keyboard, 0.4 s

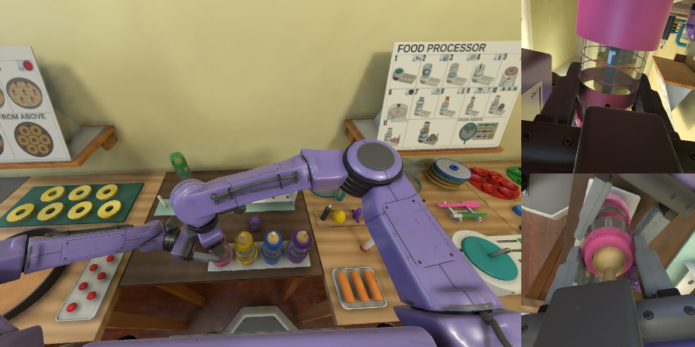R -131 497 193, 0 100 0, -52 0 85, 54. L -129 546 193, 98 15 -12, 12 0 99, 57. Base. Camera 642, 0 74 68, 100 0 0

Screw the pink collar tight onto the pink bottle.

R> e48 x10 L> x5
